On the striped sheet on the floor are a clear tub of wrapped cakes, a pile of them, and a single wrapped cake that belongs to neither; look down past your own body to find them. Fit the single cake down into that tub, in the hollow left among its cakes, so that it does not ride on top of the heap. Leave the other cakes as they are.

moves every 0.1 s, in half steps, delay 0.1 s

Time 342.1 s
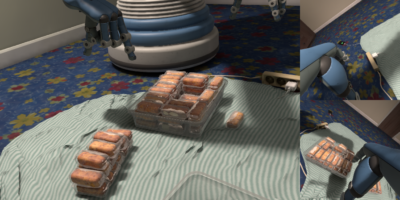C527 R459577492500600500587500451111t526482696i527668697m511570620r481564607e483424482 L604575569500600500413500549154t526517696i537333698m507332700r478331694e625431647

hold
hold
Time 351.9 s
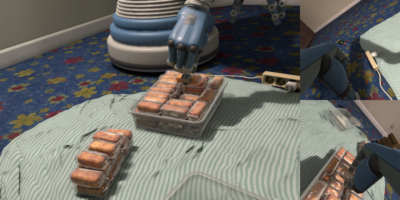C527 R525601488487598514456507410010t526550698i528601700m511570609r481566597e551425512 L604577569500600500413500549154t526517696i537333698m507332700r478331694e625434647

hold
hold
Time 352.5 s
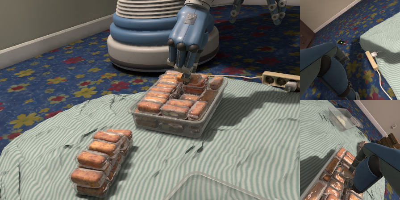C527 R525600488487598514456507410010t526550698i528601700m511570609r481566597e552424512 L604577569500600500413500549154t526517696i537333698m507332700r478331694e625434647

hold
hold
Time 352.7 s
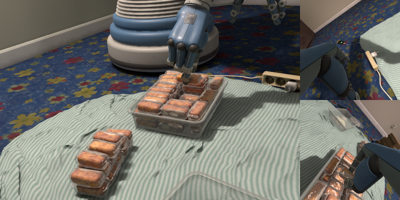C527 R525600487487598514456507410010t526550698i528601700m511570609r481566597e551424512 L604577569500600500413500549154t526517696i537333698m507332700r478331694e625434647

hold
hold
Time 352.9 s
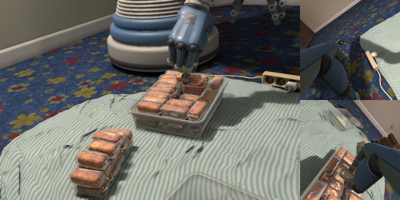C527 R525600487487598514456507410010t526550698i528601700m511570609r481566597e551424512 L604577569500600500413500549154t526517696i537333698m507332700r478331694e625434647

hold
hold
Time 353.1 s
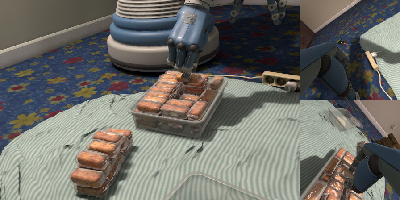C527 R525600487487598514456507410010t526550698i528601700m511570609r481566597e551424512 L604577569500600500413500549154t526517696i537333698m507332700r478331694e625434647

hold
hold
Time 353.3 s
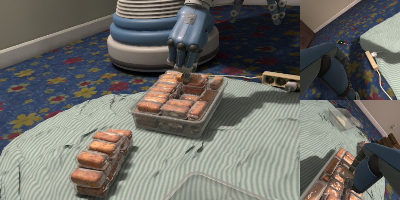C527 R525600487487598514456507410010t526550698i528601700m511570609r481566597e551424512 L604577569500600500413500549154t526517696i537333698m507332700r478331694e625434647

hold
hold
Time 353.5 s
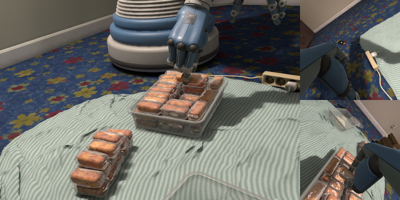C527 R525600487487598514456507410010t526550698i528601700m511570609r481566597e551424512 L604577569500600500413500549154t526517696i537333698m507332700r478331694e625434647

hold
hold
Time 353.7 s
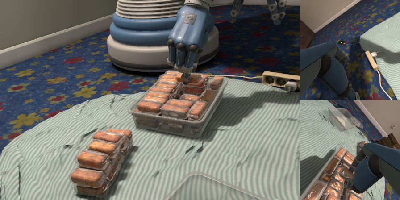C527 R525600487487598514456507410010t526550698i528601700m511570609r481566597e551424512 L604577569500600500413500549154t526517696i537333698m507332700r478331694e625434647

hold
hold
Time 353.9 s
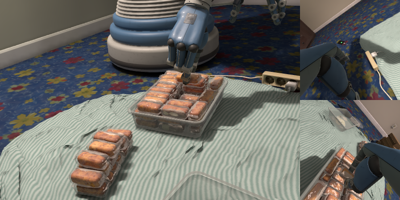C527 R525600487487598514456507410010t526550698i528601700m511570609r481566597e551424512 L604577569500600500413500549154t526517696i537333698m507332700r478331694e625434647

hold
hold
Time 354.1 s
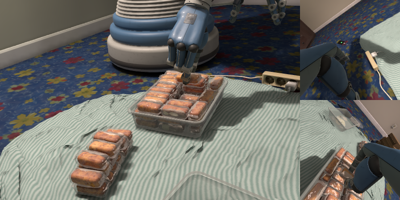C527 R525600487487598514456507410010t526550698i528601700m511570609r481566597e551424512 L604577569500600500413500549154t526517696i537333698m507332700r478331694e625434647

hold
hold
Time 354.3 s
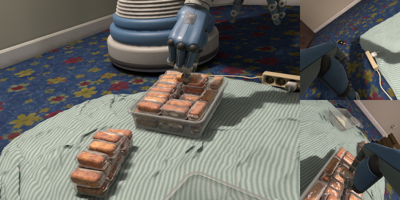C527 R525600487487598514456507410010t526550698i528601700m511570609r481566597e551424512 L604577569500600500413500549154t526517696i537333698m507332700r478331694e625434647

hold
hold
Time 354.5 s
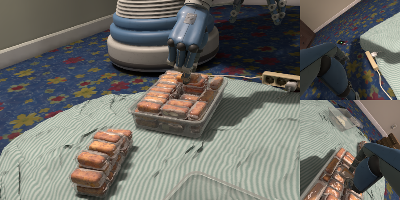C527 R525600487487598514456507410010t526550698i528601700m511570609r481566597e551424512 L604577569500600500413500549154t526517696i537333698m507332700r478331694e625434647

hold
hold
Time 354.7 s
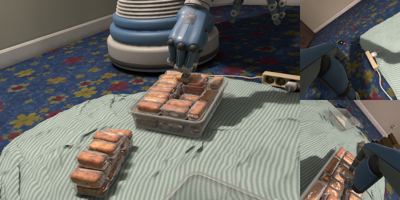C527 R525600487487598514456507410010t526550698i528601700m511570609r481566597e551424512 L604577569500600500413500549154t526517696i537333698m507332700r478331694e625434647

hold
hold
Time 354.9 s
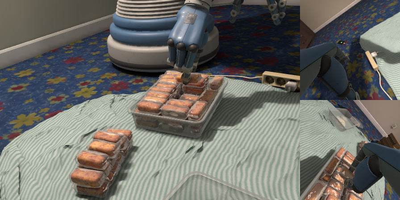C527 R525600487487598514456507410010t526550698i528601700m511570609r481566597e551424512 L604577569500600500413500549154t526517696i537333698m507332700r478331694e625434647

hold
hold
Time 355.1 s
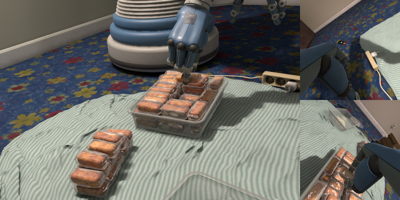C527 R525600487487598514456507410010t526550698i528601700m511570609r481566597e551424512 L604577569500600500413500549154t526517696i537333698m507332700r478331694e625434647

hold
hold
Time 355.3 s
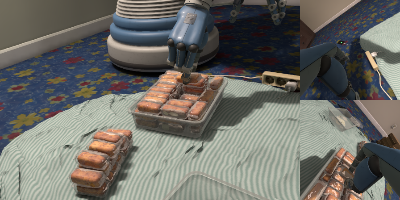C527 R525600487487598514456507410010t526550698i528601700m511570609r481566597e551424512 L604577569500600500413500549154t526517696i537333698m507332700r478331694e625434647

hold
hold
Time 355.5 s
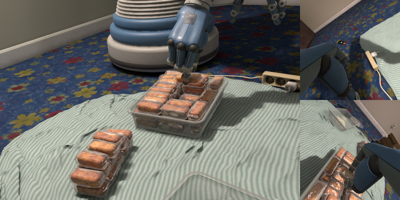C527 R525600487487598514456507410010t526550698i528601700m511570609r481566597e551424512 L604577569500600500413500549154t526517696i537333698m507332700r478331694e625434647

hold
hold
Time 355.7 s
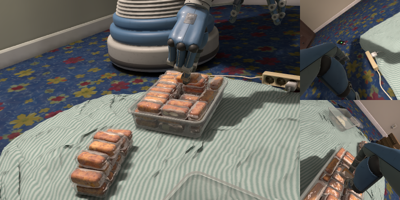C527 R525600487487598514456507410010t526550698i528601700m511570609r481566597e551424512 L604577569500600500413500549154t526517696i537333698m507332700r478331694e625434647

hold
hold
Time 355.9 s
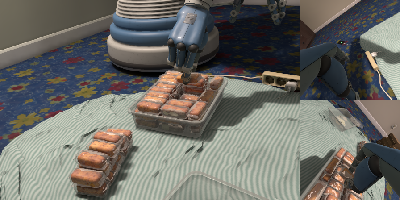C527 R525600487487598514456507410010t526550698i528601700m511570609r481566597e551424512 L604577569500600500413500549154t526517696i537333698m507332700r478331694e625434647

hold
hold
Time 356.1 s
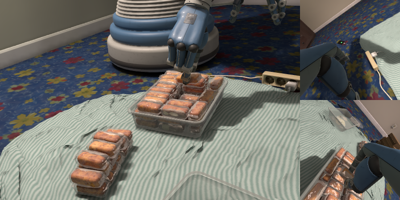C527 R525600487487598514456507410010t526550698i528601700m511570609r481566597e551424512 L604577569500600500413500549154t526517696i537333698m507332700r478331694e625434647

hold
hold
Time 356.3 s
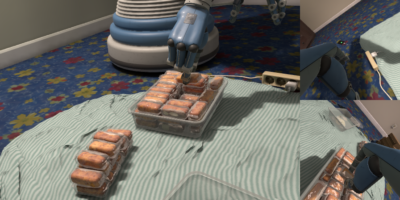C527 R525600487487598514456507410010t526550698i528601700m511570609r481566597e551424512 L604577569500600500413500549154t526517696i537333698m507332700r478331694e625434647

hold
hold
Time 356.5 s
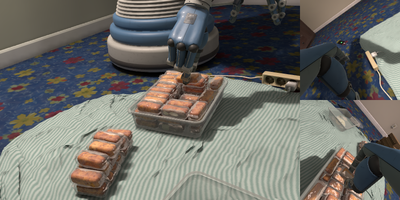C527 R525600487487598514456507410010t526550698i528601700m511570609r481566597e551424512 L604577569500600500413500549154t526517696i537333698m507332700r478331694e625434647

hold
hold
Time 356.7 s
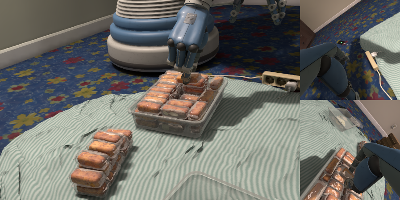C527 R525600487487598514456507410010t526550698i528601700m511570609r481566597e551424512 L604577569500600500413500549154t526517696i537333698m507332700r478331694e625434647

hold
hold
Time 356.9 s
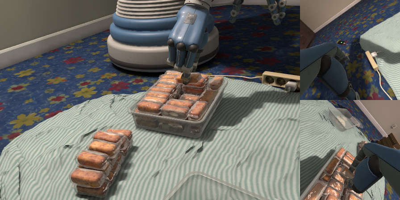C527 R525600487487598514456507410010t526550698i528601700m511570609r481566597e551424512 L604577569500600500413500549154t526517696i537333698m507332700r478331694e625434647

hold
hold
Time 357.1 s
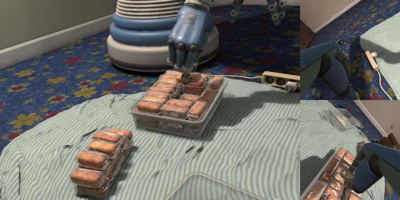C527 R525600487487598514456507410010t526550698i528601700m511570609r481566597e551424512 L604577569500600500413500549154t526517696i537333698m507332700r478331694e625434647

hold
hold
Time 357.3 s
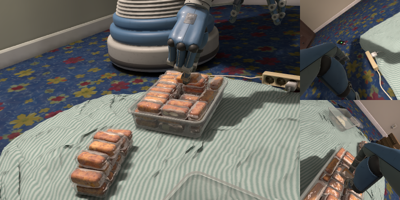C527 R525600487487598514456507410010t526550698i528601700m511570609r481566597e551424512 L604577569500600500413500549154t526517696i537333698m507332700r478331694e625434647

hold
hold
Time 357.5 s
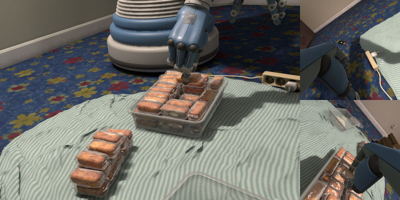C527 R525600487487598514456507410010t526550698i528601700m511570609r481566597e551424512 L604577569500600500413500549154t526517696i537333698m507332700r478331694e625434647

hold
hold
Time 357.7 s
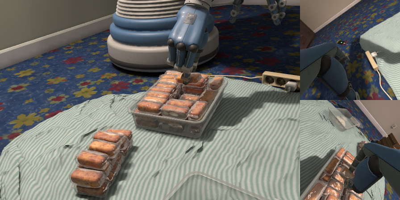C527 R525600487487598514456507410010t526550698i528601700m511570609r481566597e551424512 L604577569500600500413500549154t526517696i537333698m507332700r478331694e625434647

hold
hold
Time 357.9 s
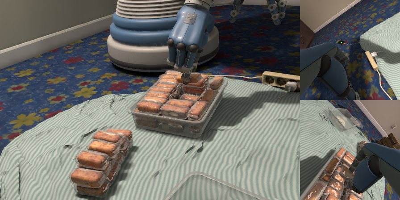C527 R525600487487598514456507410010t526550698i528601700m511570609r481566597e551424512 L604577569500600500413500549154t526517696i537333698m507332700r478331694e625434647

hold
hold
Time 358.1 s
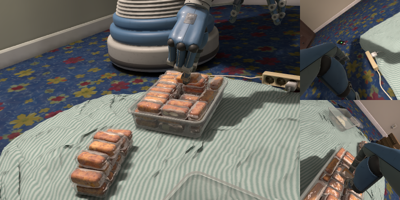C527 R525600487487598514456507410010t526550698i528601700m511570609r481566597e551424512 L604577569500600500413500549154t526517696i537333698m507332700r478331694e625434647

hold
hold
